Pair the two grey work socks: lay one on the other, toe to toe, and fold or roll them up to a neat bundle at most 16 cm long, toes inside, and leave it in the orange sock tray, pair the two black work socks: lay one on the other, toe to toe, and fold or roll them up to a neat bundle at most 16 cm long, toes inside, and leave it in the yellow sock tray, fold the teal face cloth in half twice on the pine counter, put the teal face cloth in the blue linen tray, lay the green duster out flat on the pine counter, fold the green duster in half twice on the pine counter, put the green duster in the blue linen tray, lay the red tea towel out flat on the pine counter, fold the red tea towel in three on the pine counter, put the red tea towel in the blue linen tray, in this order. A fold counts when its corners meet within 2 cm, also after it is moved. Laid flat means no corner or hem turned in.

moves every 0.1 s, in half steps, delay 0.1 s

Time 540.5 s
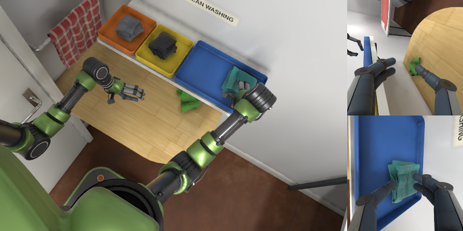C569 R594718365508563577522423560033t500474646i512524647m488525647e536703278 L494751366585550486451587508040t500529645i512472647m488472646e405720302

R491490498
hold
hold
hold
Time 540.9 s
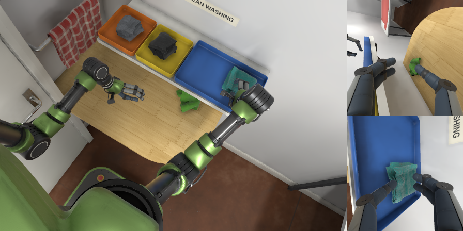C569 R593717365511561578526422557033t500474646i512524647m488525647e534704277 L494751366585550486451587508040t500529645i512472647m488472646e405720302

R491496498503502497500
R484494497505506494500
R472492493509512489500
R462488493511518486500
R452488489515522481500
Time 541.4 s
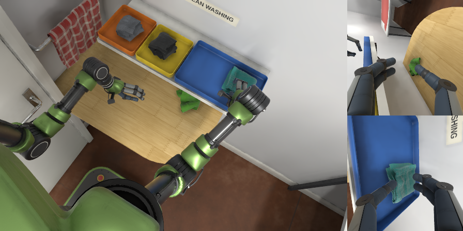C569 R591716365516559579526420554033t500474646i512524647m488525647e532706276 L494751366585550486451587508040t500529645i512472647m488472646e405720302

R446486490516526480500
R442490492519528477500
R442492492519530477500
R443496495518532478500
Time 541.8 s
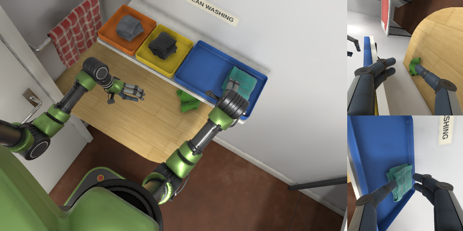C569 R584714364533549581523413543033t500474646i512524647m488525647e521712270 L494751365585550486451587508040t500529645i512472647m488472646e405720302

R444496496518532481500
R446500497517534483500
R447502498517536483500
R446506500517538485500
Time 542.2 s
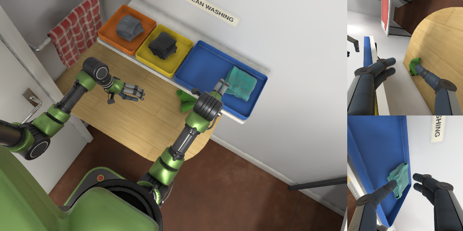C569 R576714363552537577521407531033t500474646i512524647m488525647e510717263 L494751366586550486451587508040t500529645i512472647m488472646e405720302

R448506501517536485500
R451508504516534487500
R456510503514530489500
R465510502510524490500
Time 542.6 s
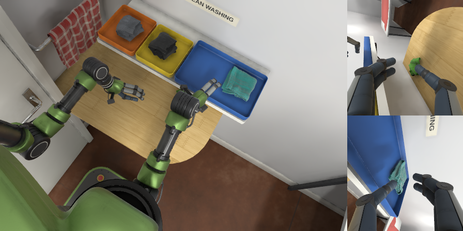C569 R569715364569527567518404519033t500474646i512524647m488525647e503719257 L494751366586550486451587508040t500529645i512472647m488472646e405720303

R473508501509518492500
hold
hold
R496500499
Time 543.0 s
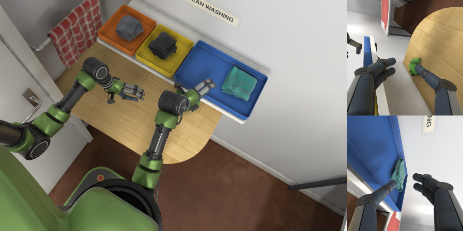C569 R565716364576521561516402513033t500474646i512524647m488525647e500719256 L494751366586550486451587508040t500529645i512472647m488472646e405720303

hold
hold
hold
R492498488499496502500t500497500i500504500m500503500
R485500477497490503500
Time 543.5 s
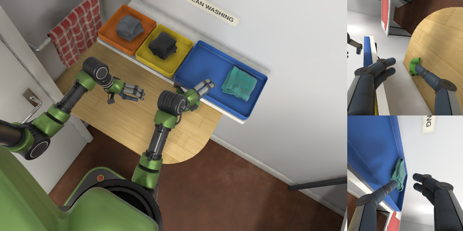C569 R565716364576521561516402513033t500474646i512524647m488525647e500719256 L494751366586550486451587508040t500529645i512472647m488472646e405720303

R473502463495482506500
R465504451494476508500
R458510440491468508500
R458516438491462508500
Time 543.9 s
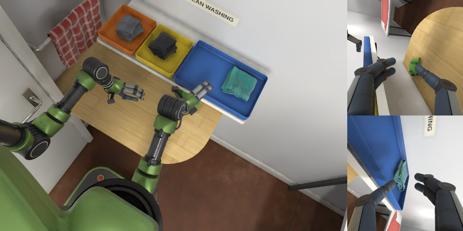C569 R561717360571524566517403516039t500471646i512528647m488528647e499720251 L494751366586550486451587508040t500529645i512472647m488472646e405720303

R463524441488458508500
R469530446487458510500
R475540454484458510500
R479550460482458509500
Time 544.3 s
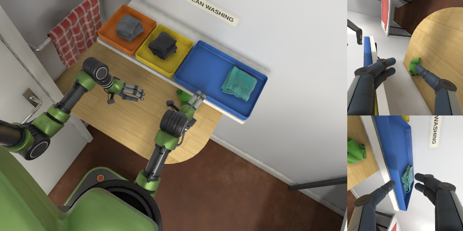C569 R555721350552532579517405527040t500471646i512528647m488528647e495720239 L494751365586550486451587508040t500529645i512472647m488472646e405720303

R482562462480458509500
R485570467481458508500
R489576473480460509500
R492578481481460508500
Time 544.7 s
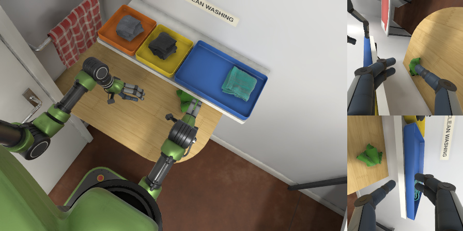C569 R552729346534542584515409539040t500471646i512528647m488528647e493720237 L494751366586550486451587508040t500529645i512472647m488472646e405720303

R496580492481462508500
R500578500483466505500
R502574510485470503500
R505566517486474501500
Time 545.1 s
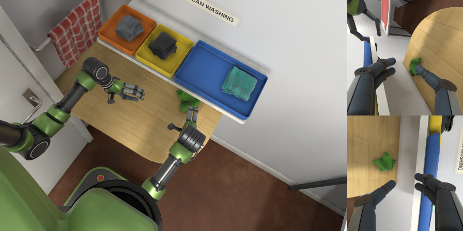C569 R551744344513552585508414551040t500471646i512528647m488528647e495720240 L494751366586550486451587508040t500529645i512472647m488472646e405720303

R505554517489480501500
R503540515492484501500
R501526508
hold
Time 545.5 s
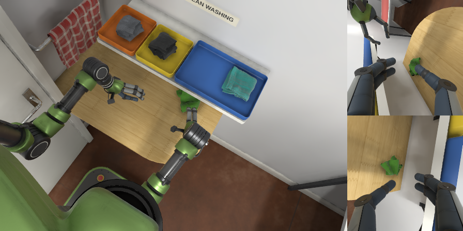C569 R551752347503557582502418557040t500471646i512528647m488528647e498720244 L494751366585550486451587508040t500529645i512472647m488472646e405720303

hold
hold
hold
hold
R498504499e502506501 L498506499e502506501
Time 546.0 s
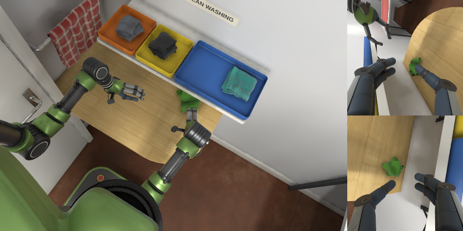C569 R551753347502557582501418557040t500471646i512528647m488528647e498720244 L494751366586550486451587508040t500529645i512472647m488472646e405720303

R498518499e502520501 L498518499e502518501
R498534499e502536501 L498534499e502536501
R498550499e502548501 L498550499e502548501
R498564499e500554500 L498564499e500554500
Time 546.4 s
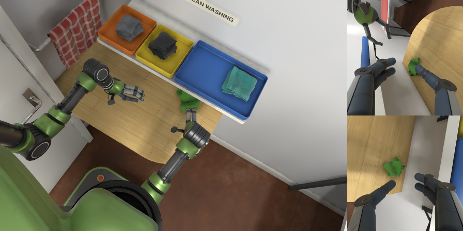C569 R551758347502557582502418557040t500471646i512528647m488528647e498724244 L494756366585550486451587508040t500529645i512472647m488472646e405724303

R500564497e500556500 L498564499e500556500
R500562497e500556500 L498562499e500556500
R500556497e500556500 L498556499e500556500
R498556499e502556501 L500556497e502556501
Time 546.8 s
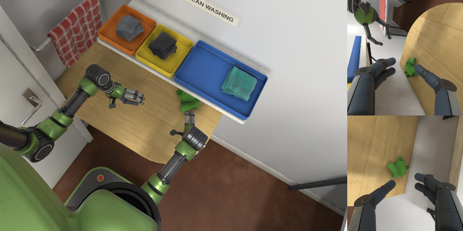C569 R552768347502557582502418557040t500471646i512528647m488528647e498733244 L494766366586550486451587508040t500529645i512472647m488472646e405733302

R498554499e502556501 L500556497e502556501
R498554499e502556501 L498556499e502556501
R498554499e502556501 L498554499e502556501
R498554499e502556501 L498554499e502556501
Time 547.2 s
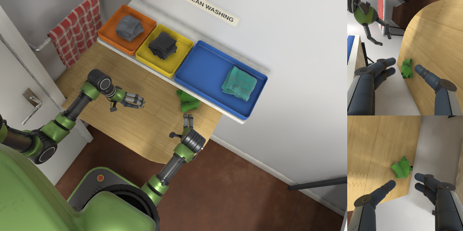C569 R551776347502557582502418557040t500471646i512528647m488528647e498740244 L494774366585550486451587508040t500529645i512472647m488472646e405739302

R498554499e502556501 L498554499e502556501
R498552499e502556501 L498552499e502556501
R498552499e502556501 L498552499e502556501
R498544499e502556501 L498544499e502556501
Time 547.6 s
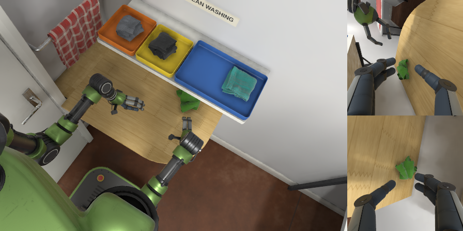C569 R551784347502557582502418557040t500471646i512528647m488528647e498748244 L494782366586550486451587508040t500529645i512472647m488472646e405748302

R498532499e503548503 L498532499e503548503
hold
hold
hold
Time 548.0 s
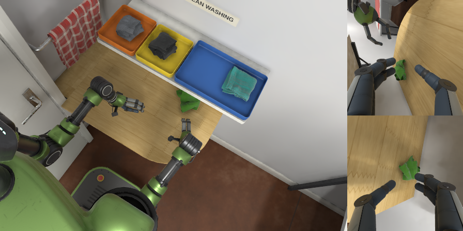C569 R551789347502557582502418557040t500471646i512528647m488528647e498757244 L494787366586550486451587508040t500529645i512472647m488472646e405756303

hold
R503500497 L506504499500498500500
R507500495500498500500 L514508501500494503500
R513498490500496500500 L527514504501488506500
R517498488500494500500 L538518507499484507500
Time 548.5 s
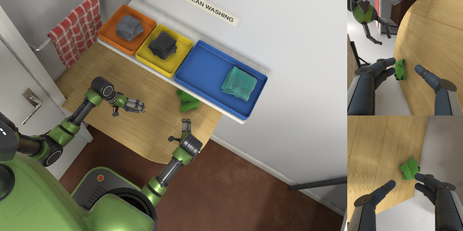C569 R552789347501557582501418557040t500471646i512528647m488528647e499757245 L496788366585551488450586507040t500529645i512472647m488472646e405756303

R523496485501494498500 L549524509500480510500
R524496483503492500500 L555528511500478510500
R527496483503492500500 L561530514501474511500
R527496483503492500500 L564530513500474513500
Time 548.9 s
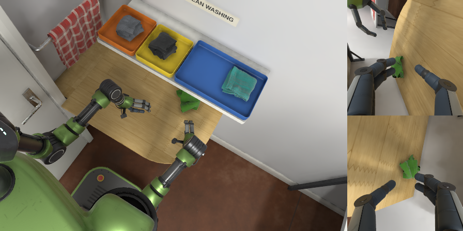C569 R556789345498557582499418557040t500471646i512528647m488528647e500757245 L504792368583555497445583501040t500529645i512472647m488472646e409756306

R527498483500492500500 L564530513500474513500
R524498483500492500500 L564530513500474513500
R524498483500492500500 L564530513500474513500
R523498485501492498500 L565530515501474511500
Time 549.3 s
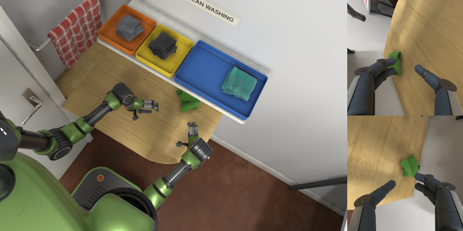C569 R560789342494556582496417556040t500471646i512528647m488528647e501756247 L514798371579561509440579492040t500529645i512472647m488472646e416754310

R523498485501492498500 L564530516498474512500
R521498486503492500500 L564530516498476512500
R519498487503492500500 L564530516497476510500
R517500488502490501500 L564530516497478510500
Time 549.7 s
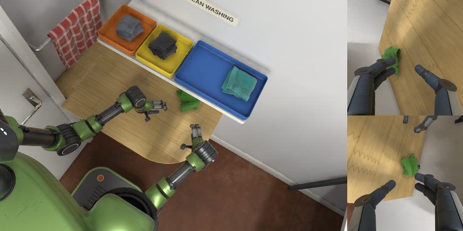C569 R564789340491555583494417555040t500471646i512528647m488528647e503756248 L524803374573566518436575483040t500529645i512472647m488472646e425751315

R517500488503490500500 L564530516497478510500
R517498488503490500500 L563530518497478510500
R517498488503492500500 L563530518497478510500
R516498490503492500500 L563528518497480510500
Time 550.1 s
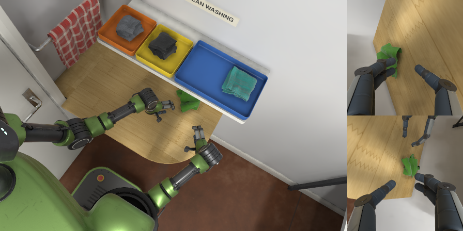C569 R567789339486554583491416554040t500471646i512528647m488528647e505756249 L535808377567570525435571474040t500529645i512472647m488472646e437746320

R513498490502492501500 L560526515498482509500
R512498492502492501500 L553522514498482509500
R508498494 L541518510498486506500
R504498495503496500500 L529512506498488506500
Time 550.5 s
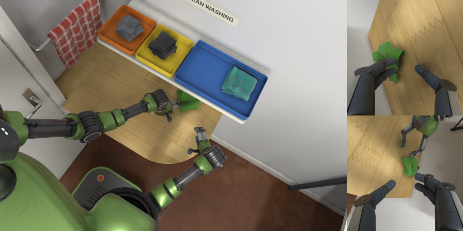C569 R569789337483553583489415552040t500471646i512528647m488528647e507756250 L544812380561573531434568467040t500529645i512472647m488472646e449737325

R500498497501496498500 L516506503
hold
hold
R498498499500500500500
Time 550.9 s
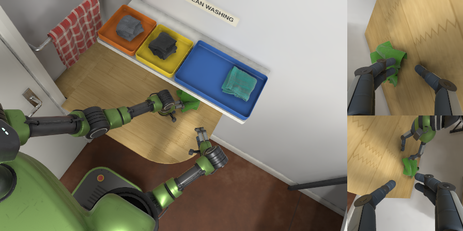C569 R569789337482553583488415552040t500471646i512528647m488528647e508756250 L546813380558575532434567464040t500529645i512472647m488472646e453734327

hold
L497498500
L497498500498500499500t500504500i500496500m500495500
L497496500497496497500t500507500i500492500m500492500
L498494499494492495500
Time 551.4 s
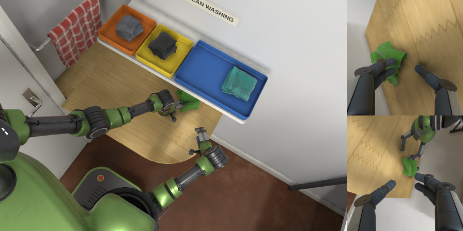C569 R569789337481553583488415552040t500471646i512528647m488528647e508755250 L546813380558575532434567464042t500530645i512471647m488471646e453733327

L498492499491484492500t500504500
L498490499489478488500
L498488499484470485500
L498486499481466482500
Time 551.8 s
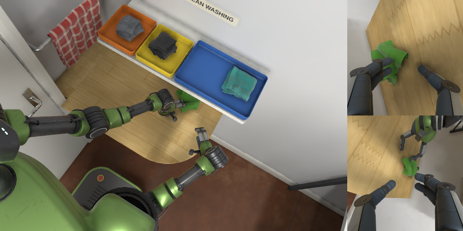C569 R569789337482553583488415552040t500471646i512528647m488528647e508755250 L546812380559574533439567457054t500536645i512465647m488465646e453734327

L500486497478464482500
L500486497477462481500
L501486498477462481500
L501488498477462481500
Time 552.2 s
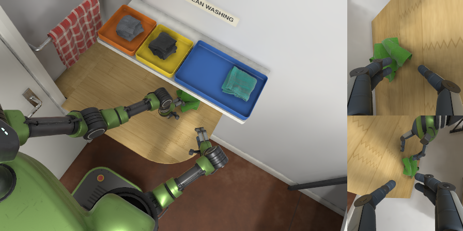C569 R569789337482553583488415552040t500471646i512528647m488528647e508755250 L547810380559572537458566438055t500536645i512465647m488465646e449736326

L503490500477462481500
L503492500477462481500
L503492500480462481500
L503492500480462481500
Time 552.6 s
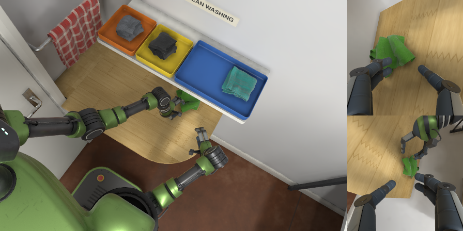C569 R569789337482553583488415552040t500471646i512528647m488528647e508755250 L547809380558571540476561425055t500536645i512465647m488465646e448738326

L504494498478462482500
L506496499477462481500
L506496499477460481500
L506498499478460480500
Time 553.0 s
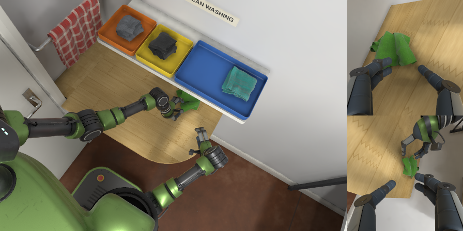C569 R569789337482553583488415552040t500471646i512528647m488528647e508755250 L548808380556570543498553416055t500536645i512465647m488465646e446739326

L507498501478462480500
L508500499478462480500
L510502500477462481500
L510502500477462481500
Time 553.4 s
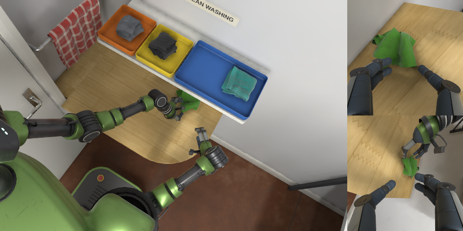C569 R569789337482553583488415552040t500471646i512528647m488528647e508755250 L550809381554570547524540412055t500536645i512465647m488465646e445740325

L512502502478462482500
L510504503480462481500
L510504503480462481500
L510504503478462480500
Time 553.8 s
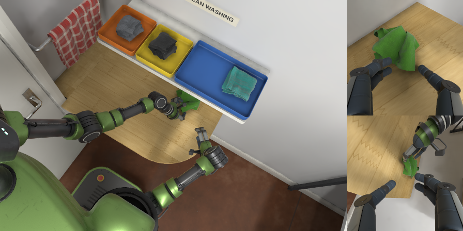C569 R569789337482553583488415552040t500471646i512528647m488528647e508755250 L552809381551571549546526415055t500536645i512465647m488465646e445740324

L510506503478462482500
L511508506480464484500
L511514506484474487500
L509520508
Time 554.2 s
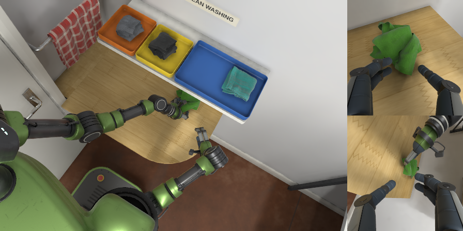C569 R569789337482553583488415552040t500471646i512528647m488528647e508755250 L554811382547572551564512424055t500536645i512465647m488465646e447739324

L510526510
L507528511
L505524509
L502520507
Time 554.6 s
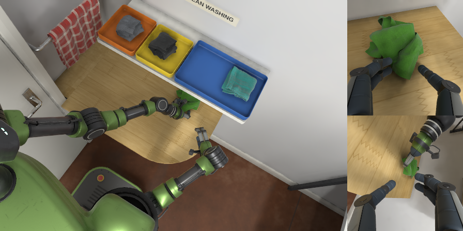C569 R569789337482553583488415552040t500471646i512528647m488528647e508755250 L556815384547572551567508427055t500536645i512465647m488465646e452734328

hold
hold
hold
hold
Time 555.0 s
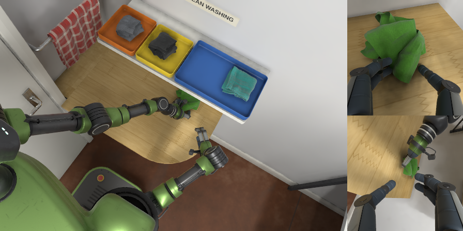C569 R569789337482553583488415552040t500471646i512528647m488528647e508755250 L556817384547572551567508427055t500536645i512465647m488465646e455731330

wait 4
L494496498
hold
hold
hold
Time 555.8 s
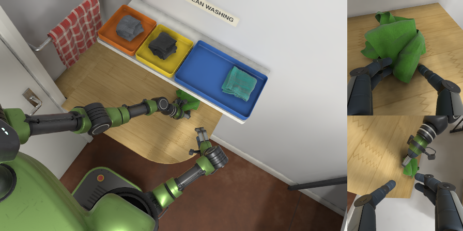C569 R569789337482553583488415552040t500471646i512528647m488528647e508755250 L556817384547572551567508426055t500536645i512465647m488465646e454731330

L496496499
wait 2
Lt500498500i500502500m500501500
Lt500492499i500506499m500505500
Lt500497500i500503500m500502500
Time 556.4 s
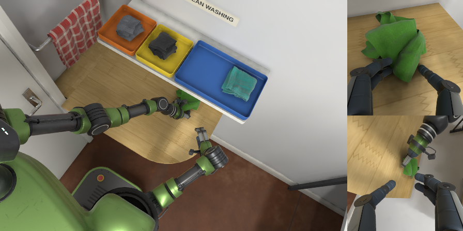C569 R569789337482553583488415552040t500471646i512528647m488528647e508755250 L556817384547572551567508427053t500535645i512465647m488465646e454732330

Lt500491498i500507499m500507499
Lt500499500i500501500m500501500
Lt500495499i500504499m500504499
Lt500490498i500508499m500508499
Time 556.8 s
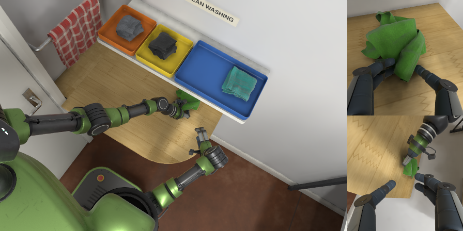C569 R569789337482553583488415552040t500471646i512528647m488528647e508755250 L556817384547572551567508427041t500528644i512471646m488470646e454732330

Lt500485496i500512498m500512498
Lt500487496i500511498m500511498
Lt500491498i500509498m500509498
L497496497t500494499i500507499m500507499
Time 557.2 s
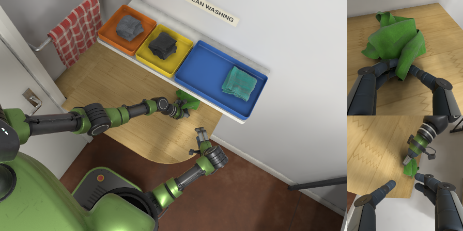C569 R569789337482553583488415552040t500471646i512528647m488528647e508755250 L556817384547572551567508427014t500513641i512483644m488482644e454732330

Lt500499501i500503500m500503500
Lt500497501i500504500m500504500
Lt500500502i500501501m500501501
Lt500499501i500501501m500502501
Lt500498500i500502500m500502500
Lt500497500i500503500m500503500
